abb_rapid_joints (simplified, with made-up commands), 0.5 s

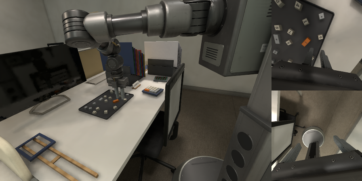R joints 124 25 -103 141 -67 21 -153, 351 -163 1034, 0 0 -100, 0 -100 0, 110. L joints 93 93 -117 119 -67 -11 -94, 280 550 808, 2 -1 -100, -46 -89 0, 24. Torso joints 710. Camera -436 486 1184, 90 -4 -43, -7 -100 -6
T_ROB_R: MoveAbsJ [124.1,25.2,-102.9,141.3,-66.9,20.8,-153.2], v10, fine, tool0;
T_ROB_R: g_MoveTo 110.0;
T_ROB_L: MoveAbsJ [93.1,93.3,-117.2,118.6,-67.3,-11.2,-94.3], v10, fine, tool0;
T_ROB_L: g_MoveTo 24.3;
Set_torso [709.7];

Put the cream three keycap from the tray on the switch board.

T_ROB_R: MoveAbsJ [124.1,25.2,-102.9,141.2,-67.0,20.8,-153.3], v10, fine, tool0;
T_ROB_L: MoveAbsJ [96.3,106.4,-119.8,109.4,-67.9,-9.4,-91.0], v300, fine, tool0;
